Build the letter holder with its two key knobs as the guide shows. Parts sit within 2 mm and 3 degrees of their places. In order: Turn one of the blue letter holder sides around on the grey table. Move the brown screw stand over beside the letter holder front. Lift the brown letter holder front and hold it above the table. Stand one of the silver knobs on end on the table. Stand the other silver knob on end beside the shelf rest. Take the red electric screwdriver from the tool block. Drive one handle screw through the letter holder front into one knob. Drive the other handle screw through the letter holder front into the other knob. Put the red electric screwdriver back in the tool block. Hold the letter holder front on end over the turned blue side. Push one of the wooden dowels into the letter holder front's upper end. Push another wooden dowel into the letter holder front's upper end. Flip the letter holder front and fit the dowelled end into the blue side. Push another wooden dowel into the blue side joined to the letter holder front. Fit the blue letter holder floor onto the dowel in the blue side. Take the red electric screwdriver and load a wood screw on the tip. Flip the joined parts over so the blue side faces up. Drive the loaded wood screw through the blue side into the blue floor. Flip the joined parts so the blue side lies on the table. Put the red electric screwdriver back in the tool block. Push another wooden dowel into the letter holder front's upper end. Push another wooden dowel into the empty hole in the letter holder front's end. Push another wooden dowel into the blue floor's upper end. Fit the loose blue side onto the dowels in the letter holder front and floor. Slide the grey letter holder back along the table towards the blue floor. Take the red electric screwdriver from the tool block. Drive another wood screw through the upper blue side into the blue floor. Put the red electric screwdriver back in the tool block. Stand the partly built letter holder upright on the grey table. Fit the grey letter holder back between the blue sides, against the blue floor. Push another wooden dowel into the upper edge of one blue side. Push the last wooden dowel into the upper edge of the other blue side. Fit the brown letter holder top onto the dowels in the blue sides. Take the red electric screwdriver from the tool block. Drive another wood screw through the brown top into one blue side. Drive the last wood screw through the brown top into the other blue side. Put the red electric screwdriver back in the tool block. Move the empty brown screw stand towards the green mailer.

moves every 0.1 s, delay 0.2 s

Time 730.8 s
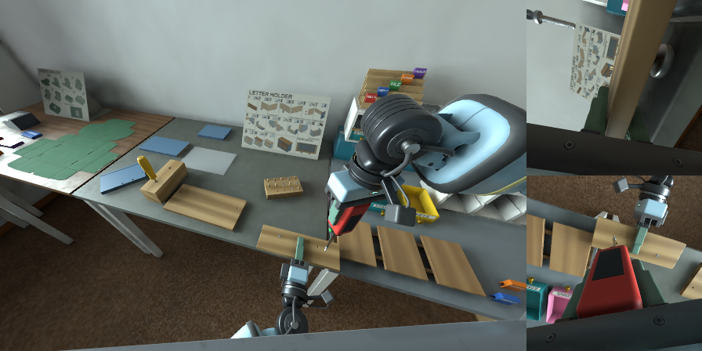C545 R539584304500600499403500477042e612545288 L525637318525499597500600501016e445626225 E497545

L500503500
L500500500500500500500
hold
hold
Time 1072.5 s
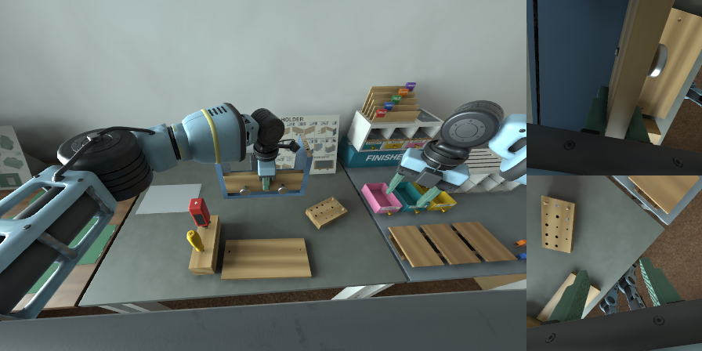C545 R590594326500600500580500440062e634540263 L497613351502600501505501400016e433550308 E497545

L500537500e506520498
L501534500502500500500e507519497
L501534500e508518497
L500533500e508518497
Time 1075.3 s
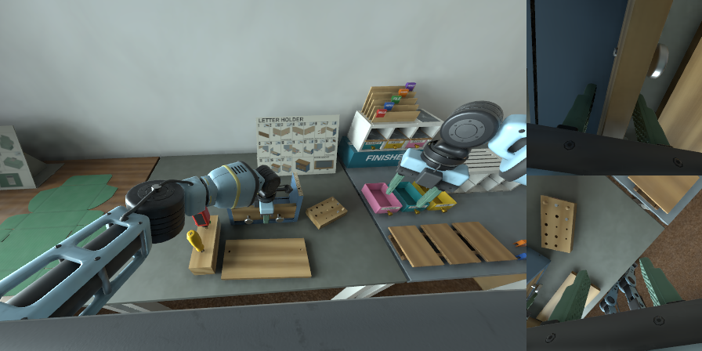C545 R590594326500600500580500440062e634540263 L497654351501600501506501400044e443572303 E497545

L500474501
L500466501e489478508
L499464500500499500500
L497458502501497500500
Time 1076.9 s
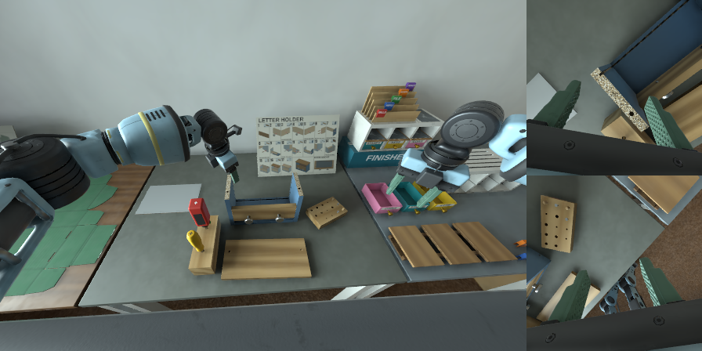C545 R590594326500600500580500440062e634540263 L461609370508597523566512426079e405548303 E497545

L451511518507479496500e476504488
L451515516506480496500e479508488
L452518515506482495500e481511488
L453523513506482496500e483513489
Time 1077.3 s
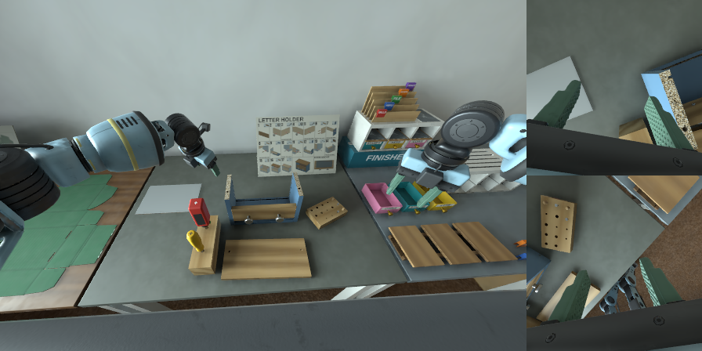C545 R590594326500600500580500440062e634540263 L440613378505594534587513452079e393550298 E497545

L453523512505482496500e487514490
L454525512505482496500e490515491
L455525512506482496500e492514492
L459531509505482496500
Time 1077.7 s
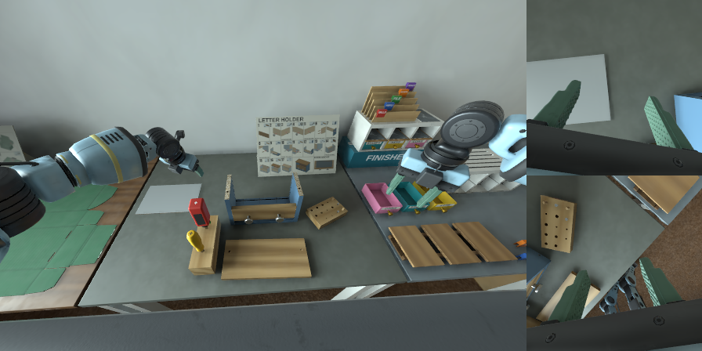C545 R590594326500600500580500440062e634540263 L417624385500590544598509482079e385557293 E497545

L463532507505483497500
L469535504505485497500
L474536502505486497500
L479532502504488497500
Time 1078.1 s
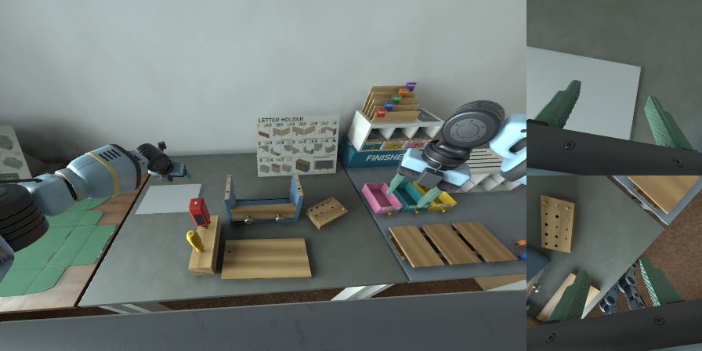C545 R590594326500600500580500440062e635540263 L402636388493587548600505505079e385563291 E497545

L484525502503491498500
L491514501502495499500
L497505500501498500500
hold
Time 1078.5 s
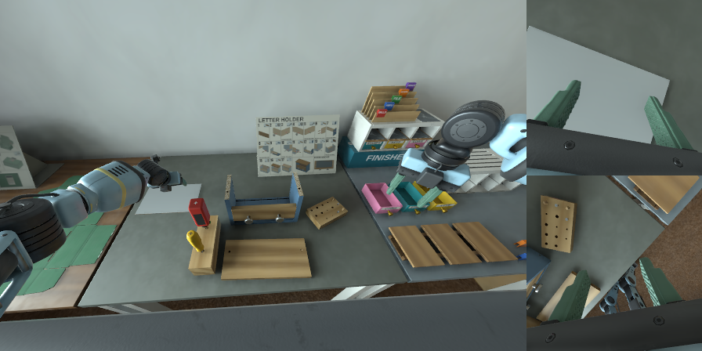C545 R590594326500600500580500440062e635540263 L393649388489585551598500521079e387571290 E497545

hold
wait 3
L501500500
hold
hold
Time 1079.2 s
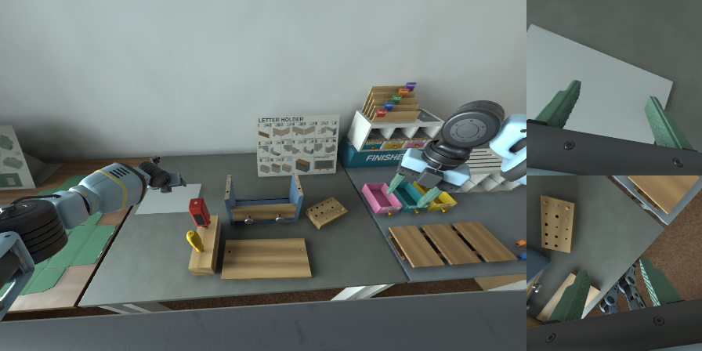C545 R590594326500600500580500440062e634540263 L393649388488585552598500522079e388572290 E497545

hold
L499510498500501500500
L498519496500502500500
L498523496500503500500
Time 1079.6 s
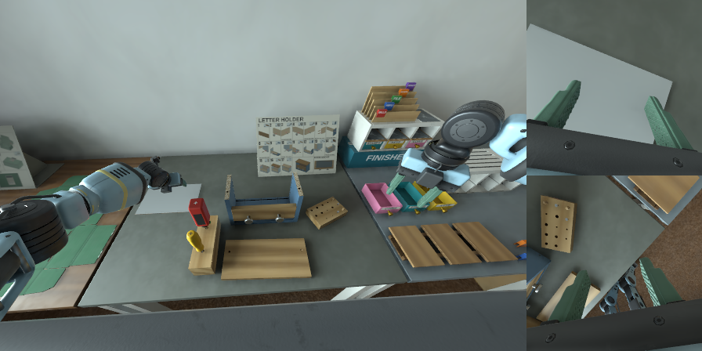C545 R590594326500600500580500440062e634540263 L393650388488585552598500522079e388573290 E497545

L497520498
L498518499
L500514500
L500511500
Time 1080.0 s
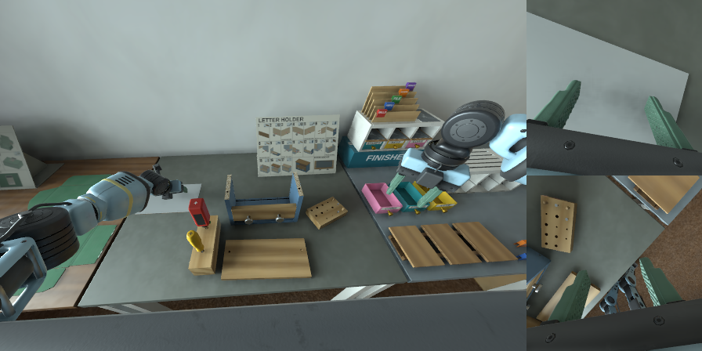C545 R590594326500600500580500440062e635540263 L392659387490585552598500519079e391577290 E497545

L500510500
L500507500
hold
hold
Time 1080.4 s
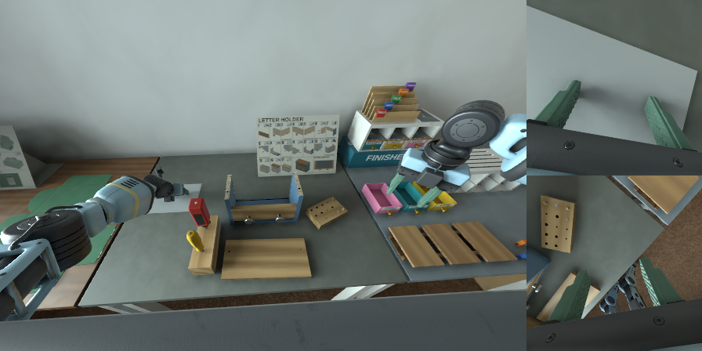C545 R590594326500600500580500440062e634540263 L392662388490584553598500519079e394580291 E497545

hold
L500507491497500500500e496497499
L501509483495500499500
L501510470493500499500
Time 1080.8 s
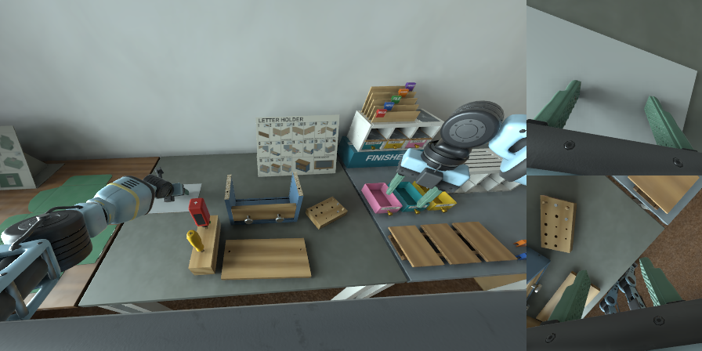C545 R590594326500600500580500440062e634540263 L392662388490584553598500519079e394580291 E497545

L502510460491500499500
L501510454489500498500
L501510454488500498500
L502510454488500498500e478492485
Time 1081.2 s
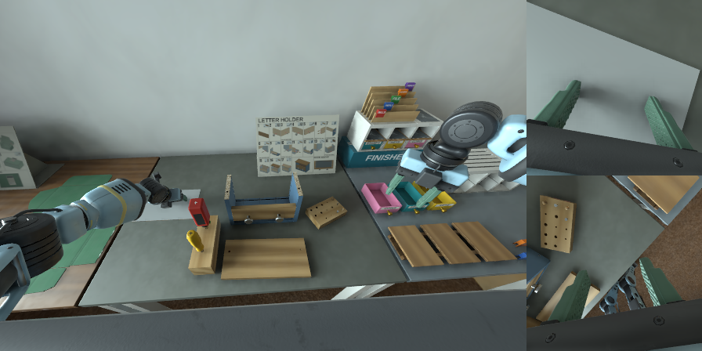C545 R590595326500600500580500440062e634540264 L393663376491588546598500519079e385577287 E497545

L502510453488500498500
L502510452489500498500
L502510451489500498500
L502510450489500498500
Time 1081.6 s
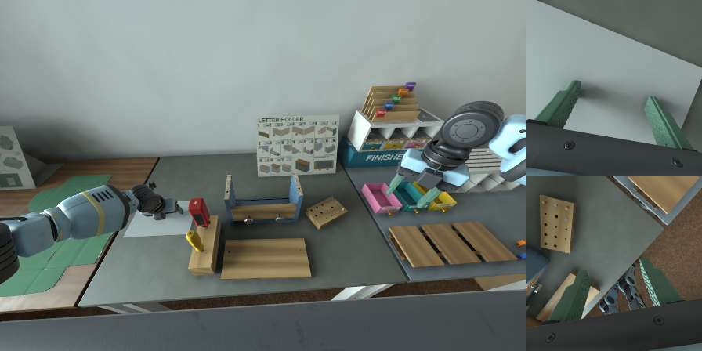C545 R590594326500600500580500440062e634540263 L394663356494594532598500519080e372572277 E497545

L502510449489500498500
L502510449489500498500e487494484
L502510450489500498500
L502509452491500499500
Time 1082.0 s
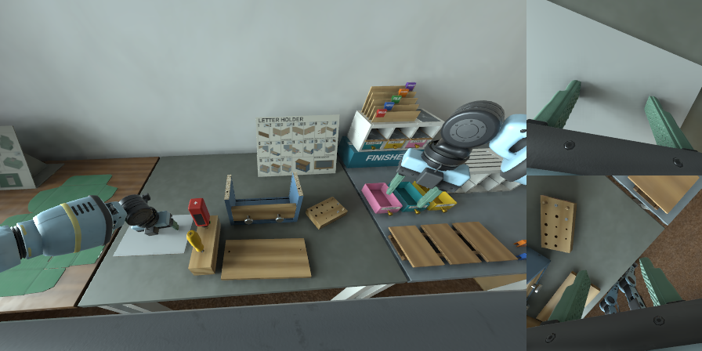C545 R590594326499600500580500440062e634540263 L395663340496598522598500518080e367570271 E497545

L502509453493500499500
L501509455495500499500
L501509458496499500500
L502508459
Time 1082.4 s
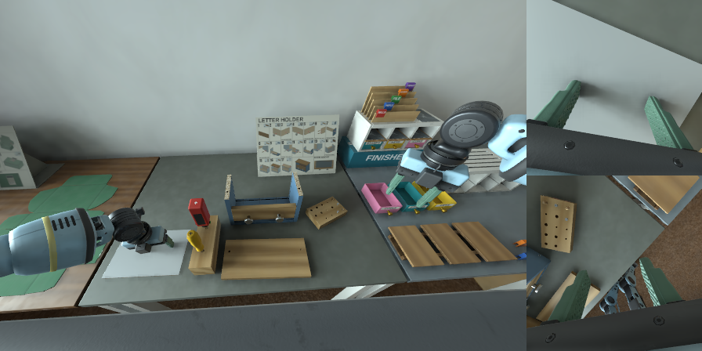C545 R590594326500600500580500440062e634540263 L397664320498599512598500518080e360567261 E497545

L502508460497500500500
L501508460
L501508461497500500500
L501508463e494496486
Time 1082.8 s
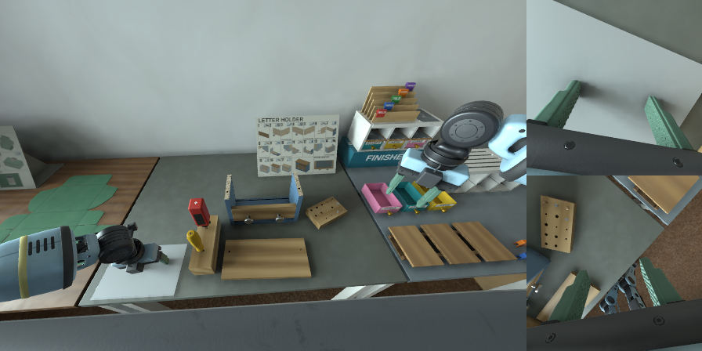C545 R590594326500600500580500440062e634540263 L398664307498599511598500519080e357566255 E497545

L501508467
L500507478498500500500
hold
hold
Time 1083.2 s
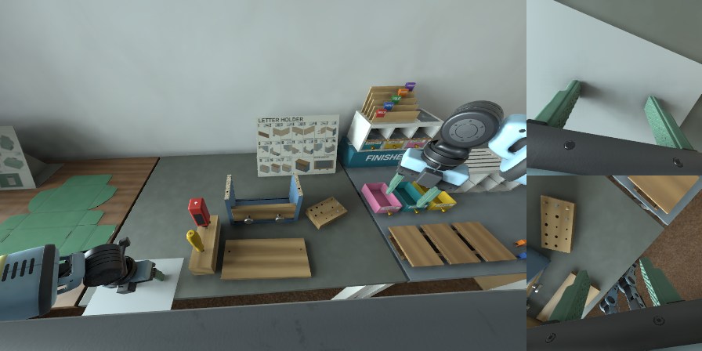C545 R590594326499600500580500440062e634540263 L398664295498599510598500519080e353564247 E497545

hold
L499507490
L500507485
L500507483
L499507484
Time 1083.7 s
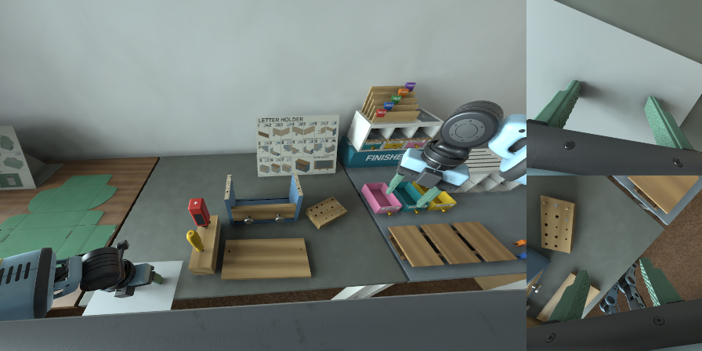C545 R590594326500600500580500440062e634540263 L398664293498600510598500519080e353564247 E497545

L499507488
hold
hold
L499502494
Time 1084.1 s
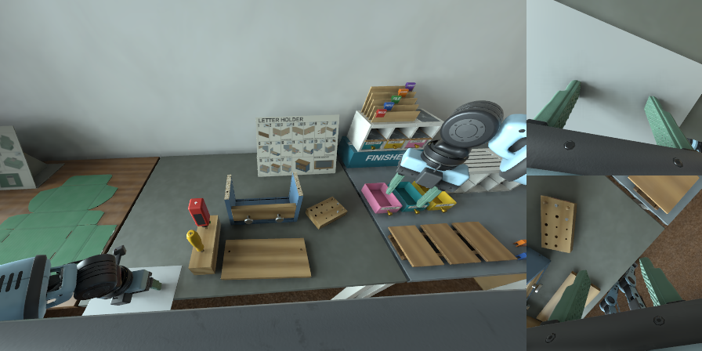C545 R590594326500600500580500440062e634540263 L399664290498599510598500519080e353563244 E497545

L499495494
L499485498
L500477500
L501476500
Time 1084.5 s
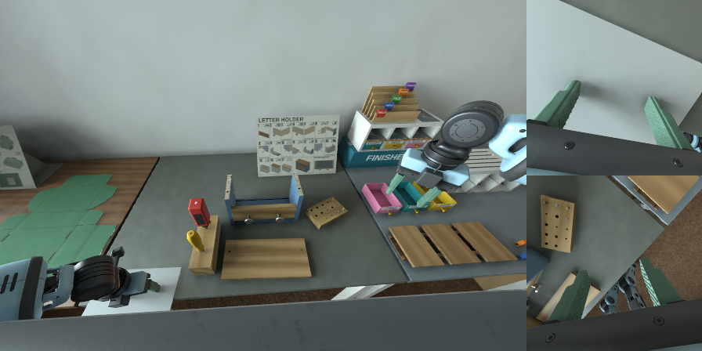C545 R590594326500600500580500440062e635539263 L399661288498600509598500519079e352561243 E497545

L500478500
L500486500
hold
hold
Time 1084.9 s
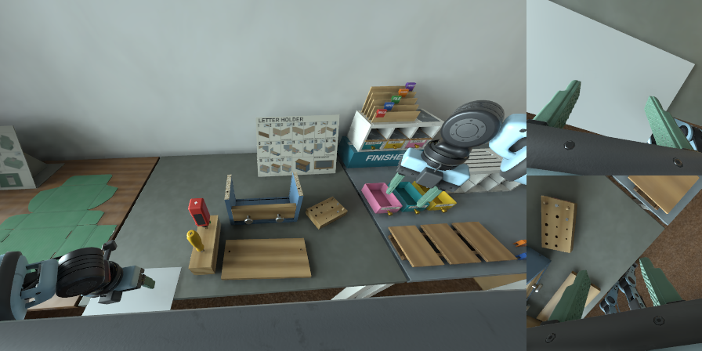C545 R590594326500600500580500440062e634539263 L399652288498600509598500519079e351558239 E497545

hold
hold
hold
L500501499
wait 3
B500500503
B500500512
B501501526
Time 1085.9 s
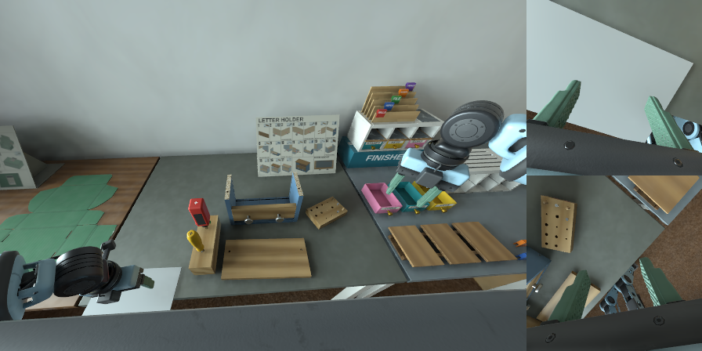C545 R590594326500600500580500440062e634540263 L399652288498600509598500519079e351558239 E497545

B501501540
L499501500 B501501551
B501501560
B501501567
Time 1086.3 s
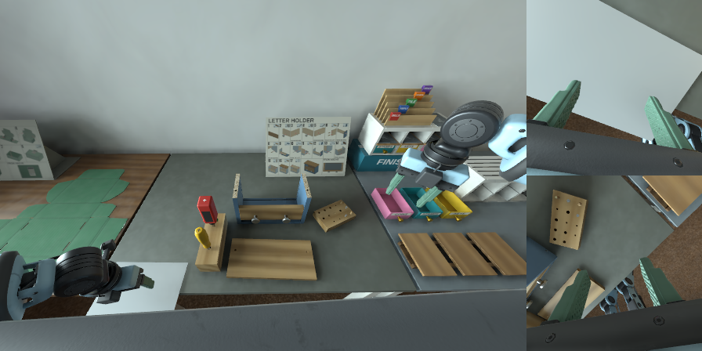C545 R590594326500600500580500440062e634540263 L399652288498600509598500519079e351558239 E497545

B501501572
B502501575
B502501575
B501501571
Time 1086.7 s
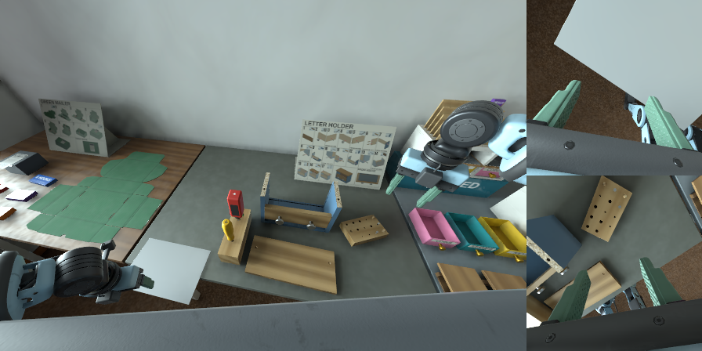C545 R590594326500600500580500440062e633540268 L399652288498600509598500519079e350558235 E497545

B501501565
B501501557
B501501547
B501501535
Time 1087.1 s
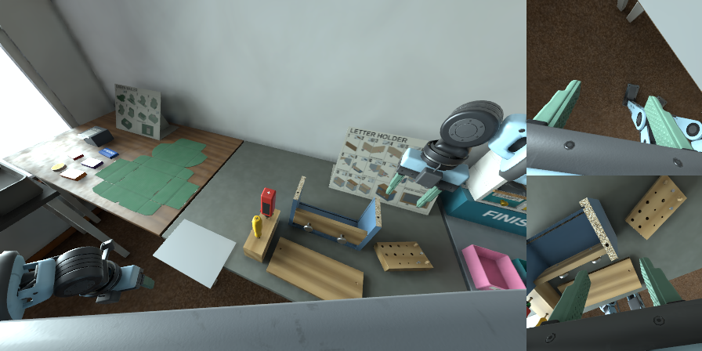C545 R590594326500600499580500440062e634539263 L399652288498600509598500519079e351558239 E497545

B501501522
B500500509
hold
hold
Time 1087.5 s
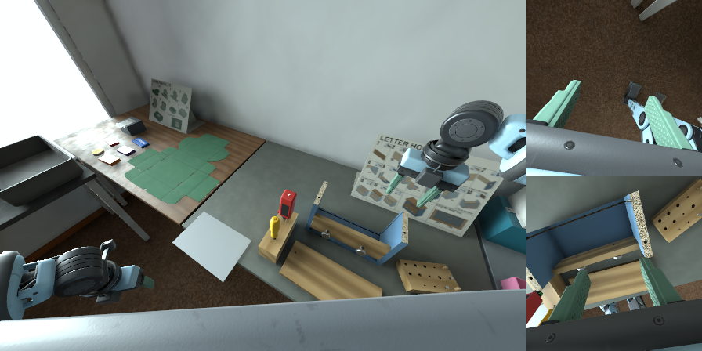C545 R590594326500600500580500440062e634539263 L399652288498600509598500519079e351558239 E497545

hold
hold
L506501503504497493500
L514502507509494486500
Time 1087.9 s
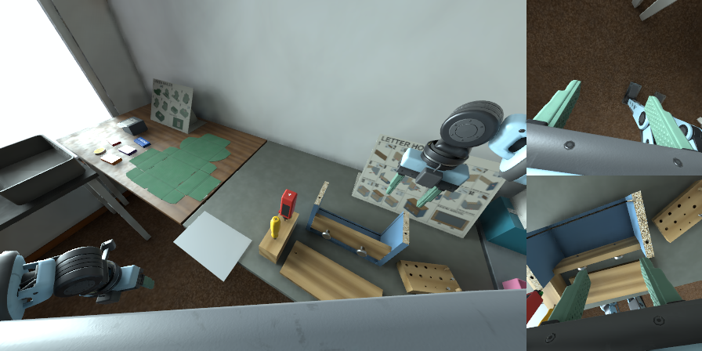C545 R590594326500600500580500440062e634540263 L399652288498600509598500519079e351558239 E497545

L518503509512492480500
L521503511514490476466
L522502513516489475500
L521501512515490476500
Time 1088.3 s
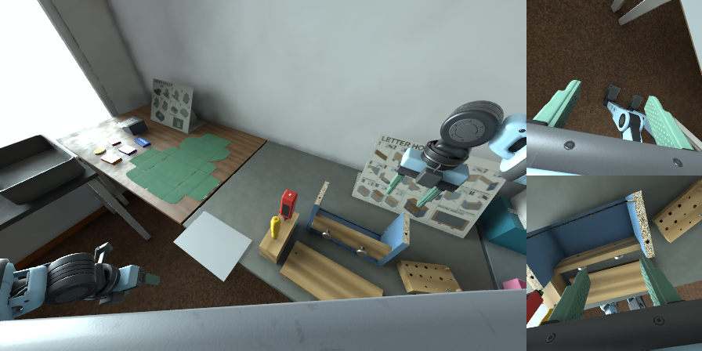C545 R590594326500600500580500440062e634540263 L405653291519596523593475526077e350556234 E497545

L516500508511493482500
L509499505507496489500
L506499504504497493500
L505500503504497494500
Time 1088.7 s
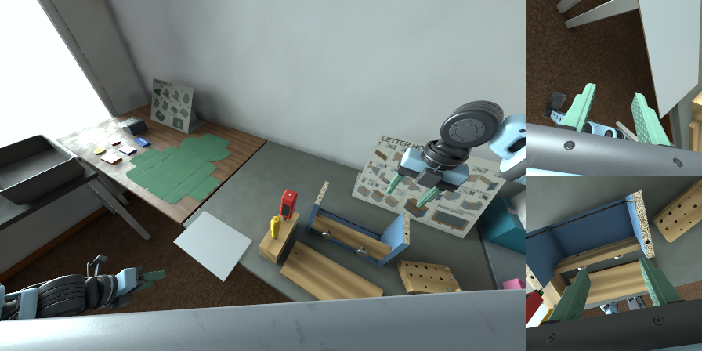C545 R590594326500600500580500440062e634540263 L412654296541580543578444529045e350558231 E497545

L505500503504497494500
L506500503504497494500
L506499504504498493500
L506500503504498493500
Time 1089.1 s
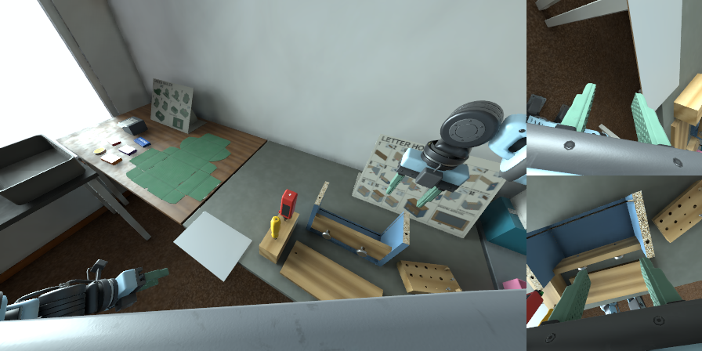C545 R590594326500600500580500440062e634540263 L414654297546574549572436529045e350559231 E497545

L505500503504498494500
L505500502503497495500
L505499503503497495500
L505499504504498495500
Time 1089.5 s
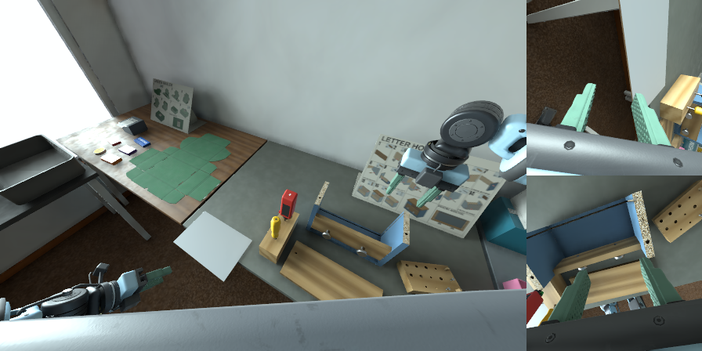C545 R590594326500600500580500440062e634540263 L417654298551566554564428527045e351564227 E497545

L504500503504498495500
L503500503503498494500
L503500503503497494500
L503500503503497495500
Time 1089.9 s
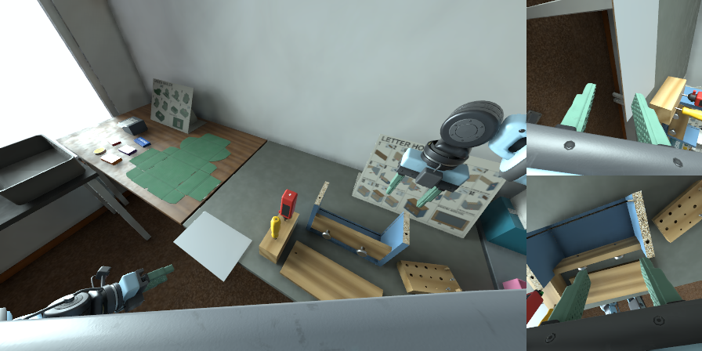C545 R590594326500600500580500440062e634540263 L419653299555559560557422525045e353573218 E497545

L504500502503498495500
L508499505506496491500
L513499508510493484500
L515498509513491479500
